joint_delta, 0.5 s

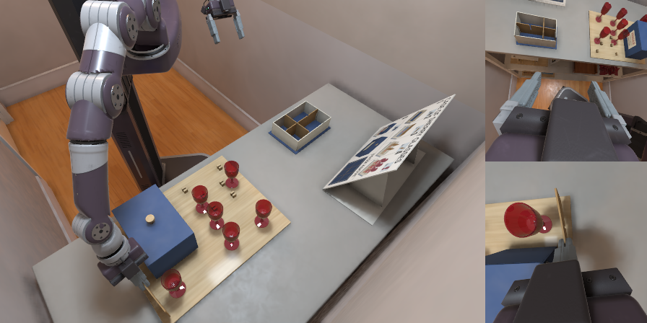R joints 102 79 24 36 36 30 -81, 7 -752 75, 24 -30 -92, -78 -63 0, 2. L joints -9 17 32 134 -59 -44 6, 316 8 301, 22 -65 -73, -90 -43 11, 94. Torso joints 882. Base. Camera 226 -984 845, 9 61 -79, 99 -13 1

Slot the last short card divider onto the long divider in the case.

R498329546609481515526498 B500500500
